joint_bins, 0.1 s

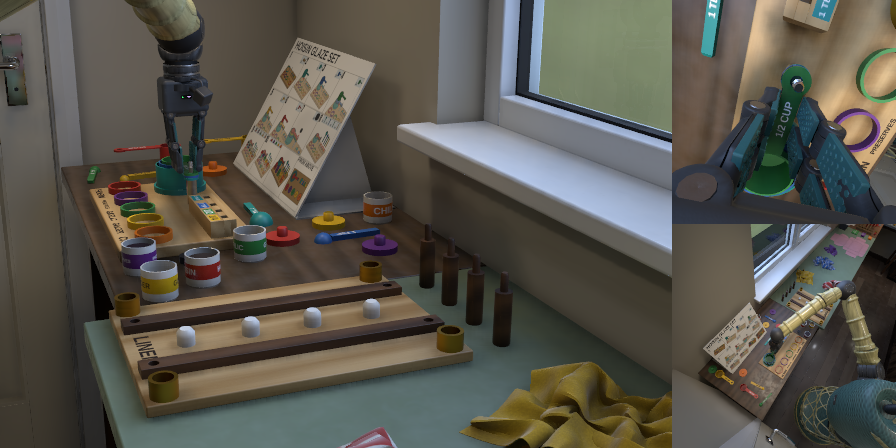R joints 127 39 51 112 -67 -68 -22, 682 -160 93, 0 0 -100, -99 16 0, 20. Torso joints 503. Base. Camera 89 -1734 497, 47 83 -30, 87 -50 0

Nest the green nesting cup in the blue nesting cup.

128 128 128 128 128 128 128 74 128 128 128 128
